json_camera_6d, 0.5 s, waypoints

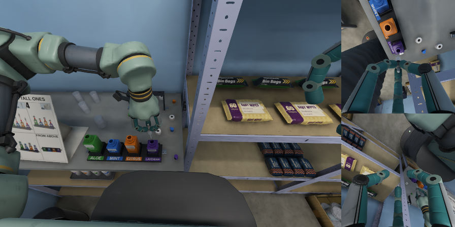R 227 -5 175, 0 65 76, -100 4 -3, 45, tips 0 -31 147, 26 15 146, -26 15 146. L -78 47 475, 0 65 76, -14 -75 64, 7, tips 0 12 146, 9 -5 145, -10 -6 145. Base. Camera 1444, 0 -65 -76
{"right": {"position": [0.227, -0.005, 0.175], "rotation": [0.045, 0.760, -0.648, -0.999, 0.037, -0.027], "gripper": 0.045, "thumb": [0.000, -0.031, 0.147], "index": [0.026, 0.015, 0.146], "middle": [-0.026, 0.015, 0.146]}, "left": {"position": [-0.078, 0.047, 0.475], "rotation": [-0.990, 0.108, -0.094, -0.143, -0.751, 0.645], "gripper": 0.007, "thumb": [0.000, 0.012, 0.146], "index": [0.009, -0.005, 0.145], "middle": [-0.010, -0.006, 0.145]}, "base": [0.000, 0.000, 0.000]}

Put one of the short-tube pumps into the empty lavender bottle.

{"right": {"position": [0.227, -0.005, 0.174], "rotation": [0.045, 0.760, -0.648, -0.999, 0.037, -0.027], "gripper": 0.045, "thumb": [0.000, -0.031, 0.147], "index": [0.026, 0.016, 0.147], "middle": [-0.026, 0.016, 0.147]}, "left": {"position": [-0.077, 0.065, 0.495], "rotation": [-0.990, 0.108, -0.092, -0.142, -0.761, 0.634], "gripper": 0.000, "thumb": [0.000, 0.003, 0.141], "index": [-0.004, 0.003, 0.138], "middle": [0.003, 0.001, 0.137]}, "base": [0.000, 0.000, 0.000]}
